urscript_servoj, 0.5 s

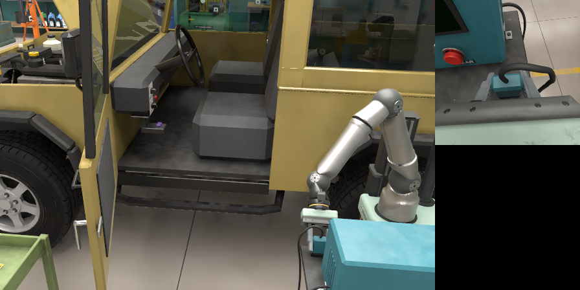R joints 65 22 8 115 77 39 -120, 452 -383 981, 78 -1 -63, -1 -100 0, 44. Torso joints 471. Base. Camera 1460 -634 1802, -90 -7 -43, -9 100 3
servoj([1.1366, 0.3878, 0.1477, 2.0095, 1.3450, 0.6808, -2.0878])
rq_move(154)
set_torso([0.471])
set_base([0.000, 0.000, 0.0000])

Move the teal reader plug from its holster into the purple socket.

servoj([1.1295, 0.3547, 0.1370, 1.9981, 1.3025, 0.6956, -2.0325])
rq_move(177)
